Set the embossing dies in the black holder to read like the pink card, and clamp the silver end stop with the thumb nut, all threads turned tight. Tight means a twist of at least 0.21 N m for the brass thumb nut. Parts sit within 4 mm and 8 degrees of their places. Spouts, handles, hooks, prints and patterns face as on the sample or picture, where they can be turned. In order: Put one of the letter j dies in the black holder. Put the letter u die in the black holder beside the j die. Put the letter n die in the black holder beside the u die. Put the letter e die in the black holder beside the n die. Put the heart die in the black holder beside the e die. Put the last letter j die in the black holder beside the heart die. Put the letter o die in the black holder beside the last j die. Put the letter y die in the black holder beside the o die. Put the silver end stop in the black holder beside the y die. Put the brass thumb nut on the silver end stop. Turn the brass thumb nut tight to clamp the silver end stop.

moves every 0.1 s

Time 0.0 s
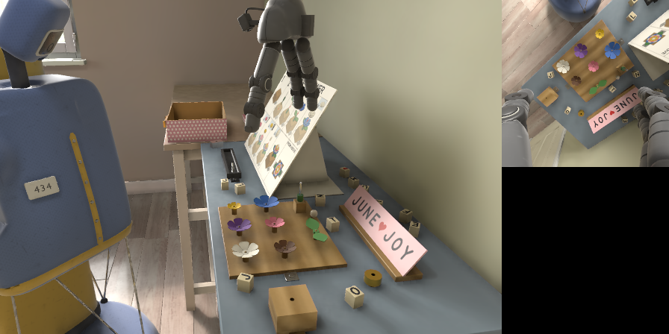C521 R513533414500600500557500582152t500408677i515590678m485590678e400449389

R500499502
R500497501
R499493501e502495500
R499486502e502488499
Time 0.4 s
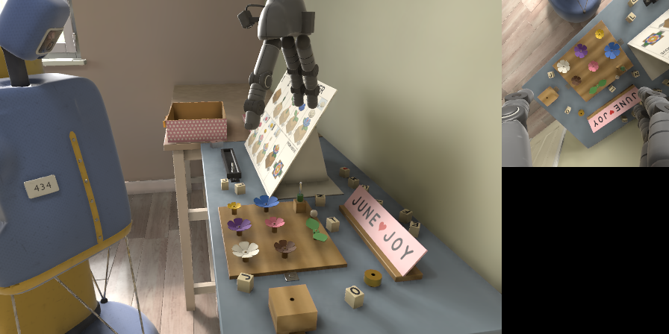C521 R513531414500600500557500582152t500408677i515590678m485590678e400448389

R500480502e502482500
R500476501e502480502
R499474501e502479504
R499476502e502481502
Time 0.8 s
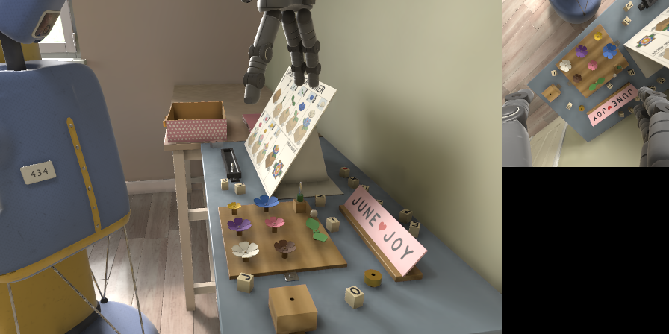C521 R513522414500600500557500582152t500408677i515590678m485590678e399439390

R500479502e503482501
R500481502e503482499
R500479502e503481500
R500480501e503481499
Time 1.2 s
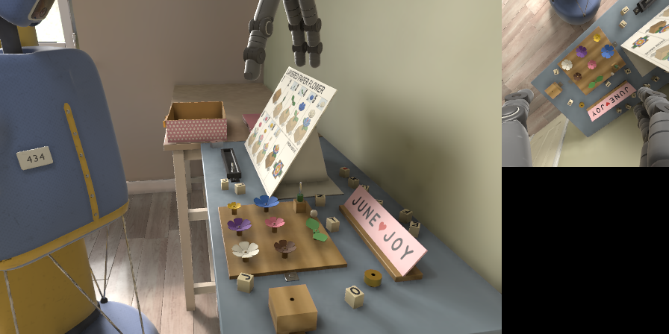C521 R513513414500600500557500582152t500408677i515590678m485590678e400430390

R500478502e502481500
R499478502e502481500
R499480502e503482500
R500480501e503482500
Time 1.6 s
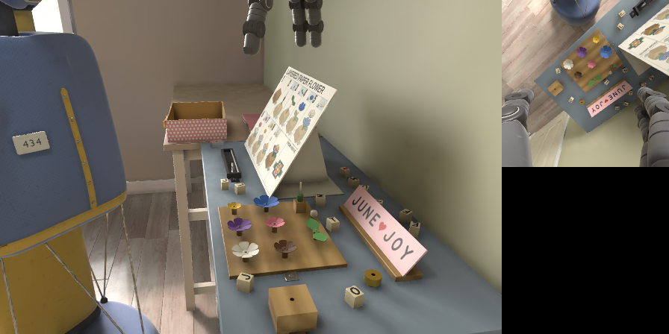C521 R513503414500600500557500582152t500408677i515590678m485590678e400421390

R500479501e503481500
R500479502e503481499
R499481502e503482498
R499486502e503484496
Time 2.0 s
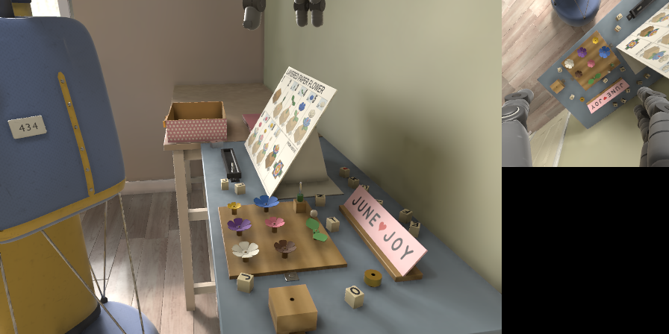C521 R513494414500600500557500582152t500408677i515590678m485590678e400412390

R500492502e504490496
hold
hold
hold
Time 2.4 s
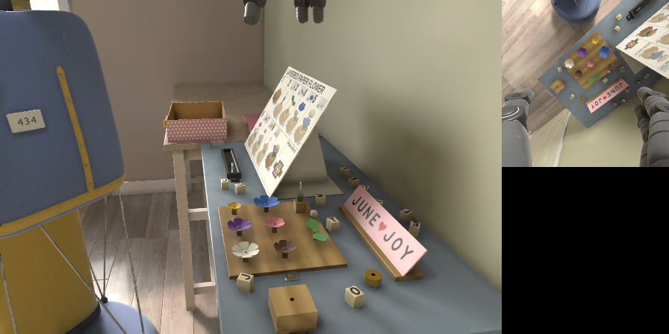C521 R513494414500600500557500582152t500408677i515590678m485590678e400409389

hold
hold
B500500503
B500500511
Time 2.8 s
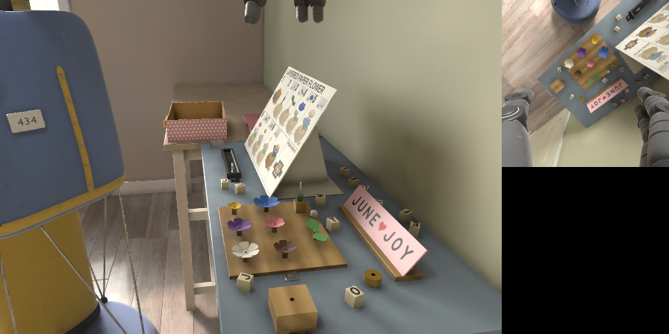C521 R513493415500600500556500583152t500408677i515590678m485590678e400409389

B500500524
B500500537
B500500548
B500500557
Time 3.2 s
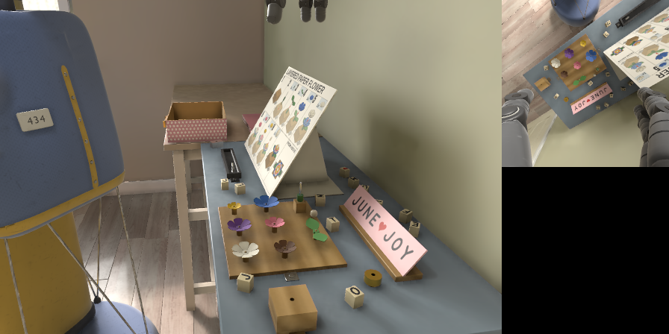C521 R519494432500600500547500588152t500408677i515590678m485590678e410409395

R499498501 B500500565
B500500571
B500500573
B500500572
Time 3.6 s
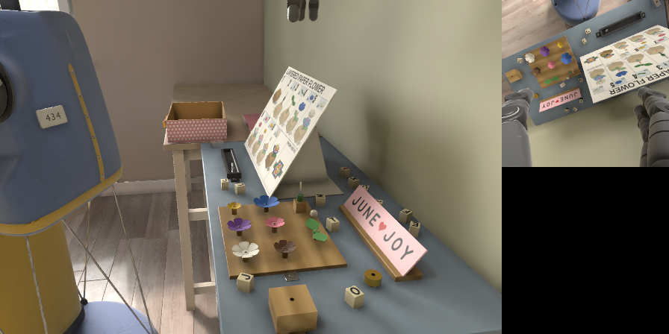C521 R526493468500600500527500596152t500408677i515590678m485590678e427409409

B500500570
B500500565
B500500557
B500500547
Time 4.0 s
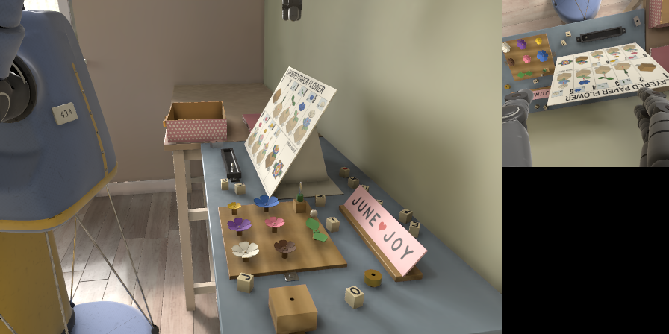C521 R525493506500600500506500600152t500408677i515590678m485590678e440409425

B500500536
B500500524
hold
hold
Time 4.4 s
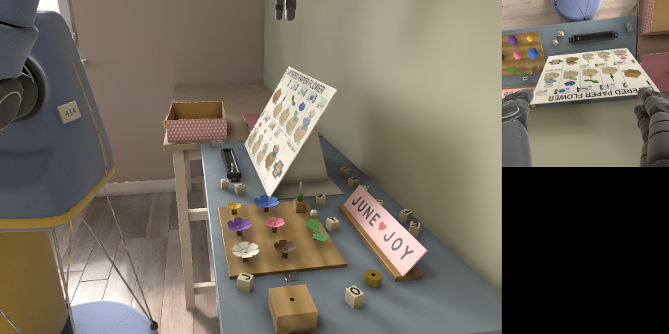C521 R523493516500600500500500600152t500408677i515590678m485590678e444409432

hold
hold
hold
hold
R498500501t500507500i500493500m500493500
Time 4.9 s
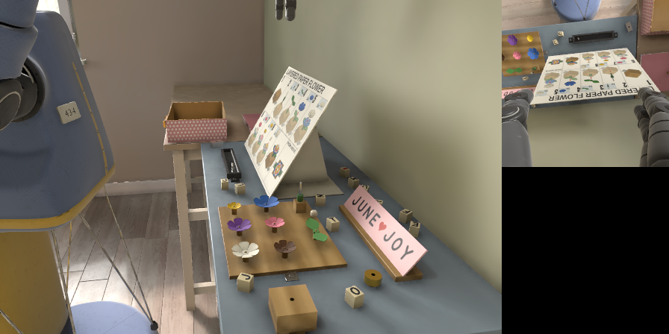C521 R523493516500600500500500600152t500408677i515590678m485590678e444409431

R497502500t500512500i500488500m500488500
R496505498t500511500i500489500m500489500
R494507497t500509499i500490499m500490499
R492509496500499500500t500507499i500489499m500489499
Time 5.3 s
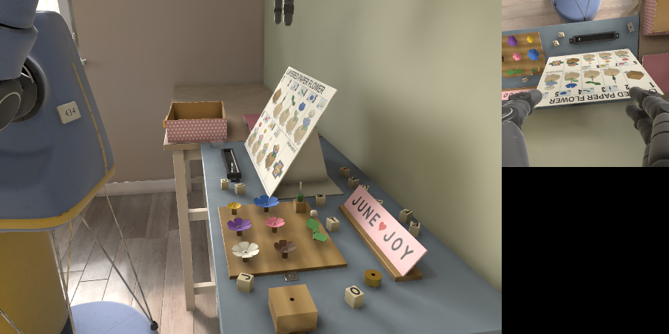C521 R521496514500600500500500600129t500423677i515574678m485574678e445409428

R490512494t500506500i500489500m500489500
R489515493500499500500t500506500i500488500m500488500
R489517494500499500500t500507500i500488500m500488500
R489518494500499500500t500508500i500488500m500488500
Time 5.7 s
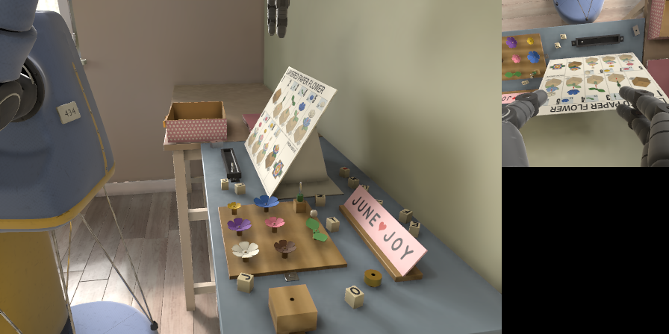C521 R517504511500600500498500600105t500431677i515559678m485559678e448411420

R489520494500499500500t500508500i500488500m500488500
R489522493500499500500t500509500i500488500m500488500e510507483
R489524493t500509500i500488500m500488500e509508484
R489524493500499500500t500510500i500488500m500488500
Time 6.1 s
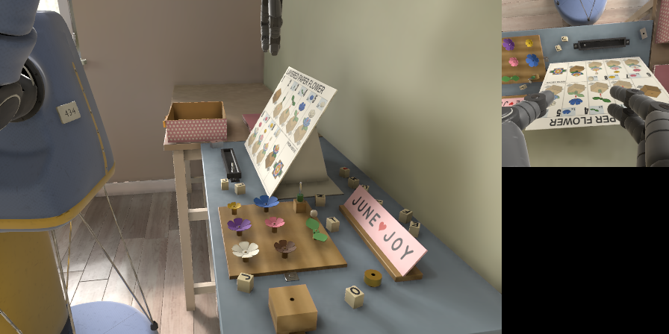C521 R512515507500600500497500600080t500442677i515545678m485545678e452414412

R489526493t500510500i500488500m500488500
R490527493500499500500t500510500i500488500m500488500
R490528493t500512500i500488500m500488500
R489528494500499501500t500512500i500495500m500495500e512511487
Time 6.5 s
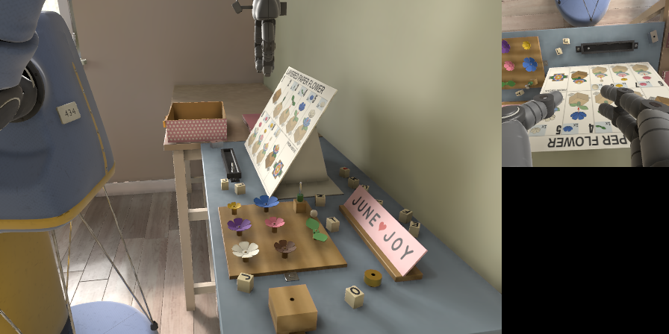C521 R509527504500600500496500600052t500456677i515531678m485531678e457419405

R489528494t500512500i500495500m500495500e511511488
R489529493500499500500t500512500i500497500m500497500e513513488
R489530493500498500500t500502499e513513488
R489530493t500511497i500489498m500489498e513513489
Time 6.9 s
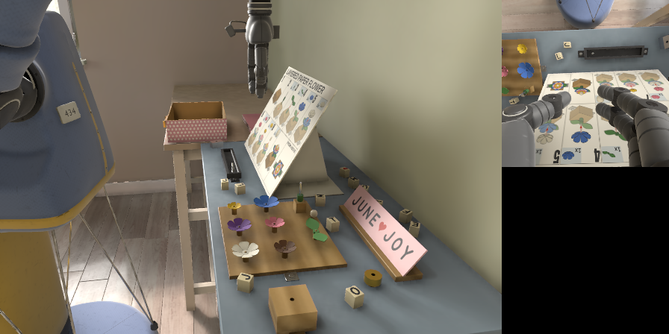C521 R504541500500600500493500600038t500466676i515527678m485527678e462424400

R489530493500499500500t500503500i500499500m500499500e513514490
R489529493t500510498i500494498m500494498e512514491
R489528493500499500500t500501502i500504501m500504501e512514492
R490527493t500500501e512513492
